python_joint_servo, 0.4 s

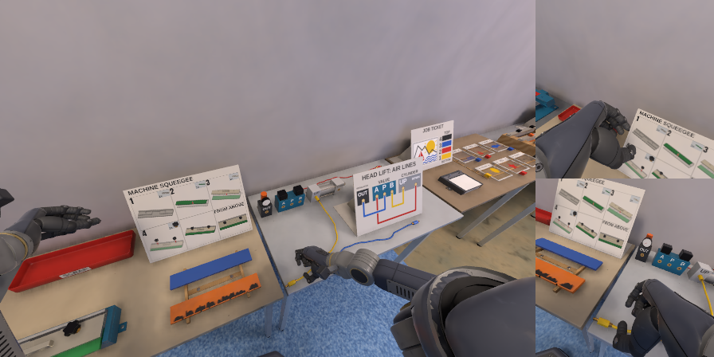R joints 95 63 -134 107 51 -20 29, 358 -205 67, -7 39 -92, 99 15 0, 15, tips 17 26 106, 17 68 108, 7 44 74, -10 40 66, -21 39 60. L joints 59 33 -30 121 34 -90 58, 495 328 371, 54 -50 -68, -68 -73 0, 26, tips 15 -26 125, 21 -67 125, 4 -67 125, -12 -68 122, -28 -70 109. Torso joints 728. Base. Camera 114 -21 750, 72 -19 -67, -25 -97 0
right.servo_j([1.658, 1.100, -2.338, 1.866, 0.895, -0.350, 0.508])
right.gripper.move(0.015)
right.move_thumb(0.017, 0.026, 0.106)
right.move_index(0.017, 0.068, 0.108)
right.move_middle(0.007, 0.044, 0.074)
right.move_ring(-0.010, 0.040, 0.066)
right.move_little(-0.021, 0.039, 0.060)
left.servo_j([1.036, 0.574, -0.521, 2.112, 0.592, -1.564, 1.006])
left.gripper.move(0.026)
left.move_thumb(0.015, -0.026, 0.125)
left.move_index(0.021, -0.067, 0.125)
left.move_middle(0.004, -0.067, 0.125)
left.move_ring(-0.012, -0.068, 0.122)
left.move_little(-0.028, -0.070, 0.109)
torso.move(0.728)
base.move(0.000, 0.000, 0.000)

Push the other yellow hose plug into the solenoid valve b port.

right.servo_j([1.631, 1.095, -2.370, 1.835, 0.895, -0.316, 0.477])
right.move_index(0.017, 0.067, 0.107)
right.move_middle(0.007, 0.044, 0.075)
right.move_ring(-0.010, 0.040, 0.065)
right.move_little(-0.022, 0.039, 0.060)
left.move_index(0.021, -0.067, 0.126)
left.move_little(-0.027, -0.071, 0.109)
